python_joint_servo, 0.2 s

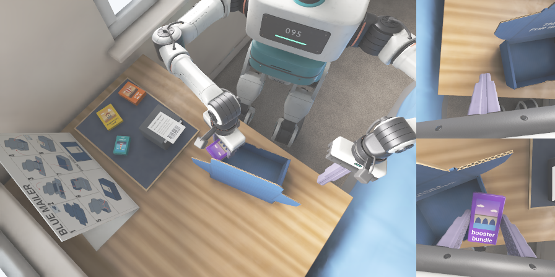R joints 97 17 -81 76 -86 102 -92, 511 -69 130, 0 0 -100, -47 -88 0, 61. L joints 100 56 -81 103 -84 89 -132, 501 239 161, 24 -17 -95, -3 -98 17, 0. Torso joints 239. Base. Camera 778 39 932, -31 -19 -93, -42 91 -5
right.servo_j([1.692, 0.300, -1.411, 1.332, -1.498, 1.788, -1.599])
right.gripper.move(0.061)
left.servo_j([1.754, 0.978, -1.406, 1.802, -1.463, 1.560, -2.304])
left.gripper.move(0.000)
torso.move(0.239)
base.move(0.000, 0.000, 0.000)

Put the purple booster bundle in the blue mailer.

right.servo_j([1.690, 0.181, -1.418, 1.229, -1.518, 1.769, -1.736])
right.gripper.move(0.058)
left.servo_j([1.754, 0.980, -1.405, 1.802, -1.462, 1.559, -2.306])
